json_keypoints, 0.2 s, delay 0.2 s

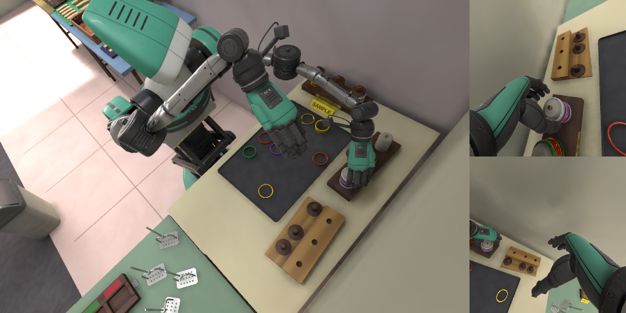R 586 -18 471, 0 0 -100, 99 -17 0, 96, tips 15 -12 123, 21 106 124, 4 106 125, -13 107 122, -28 104 102. L 707 169 106, 1 0 -100, -55 84 0, 68, tips 15 -4 125, 21 -87 126, 4 -87 125, -12 -84 122, -27 -93 108. Base. Camera 816 -288 985, -46 26 -85, 73 66 -20
{"right": {"points": [586.1, -17.6, 591.5, 529.2, -7.6, 471.3, 643.5, -27.6, 471.6], "thumb": [15.0, -12.0, 123.1], "index": [21.1, 105.6, 124.2], "middle": [4.0, 106.3, 125.3], "ring": [-12.5, 106.7, 121.6], "little": [-28.1, 104.4, 102.2]}, "left": {"points": [705.6, 168.2, 226.2, 682.5, 205.5, 106.2, 730.5, 131.8, 106.3], "thumb": [15.1, -4.0, 124.7], "index": [21.4, -86.8, 125.5], "middle": [3.6, -87.1, 125.3], "ring": [-12.4, -83.8, 122.2], "little": [-27.4, -93.4, 107.6]}, "base": [0.0, 0.0, 0.000]}

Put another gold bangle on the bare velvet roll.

{"right": {"points": [585.7, -17.5, 591.6, 528.9, -7.6, 471.5, 643.1, -27.5, 471.7]}, "left": {"points": [639.7, 107.3, 227.1, 616.2, 144.9, 107.0, 664.7, 70.3, 107.1], "thumb": [15.1, -4.9, 124.7], "index": [21.4, -88.5, 125.4], "middle": [3.6, -89.2, 125.2], "ring": [-12.4, -89.4, 121.1], "little": [-27.4, -92.0, 108.0]}, "base": [-0.1, 0.2, 0.000]}
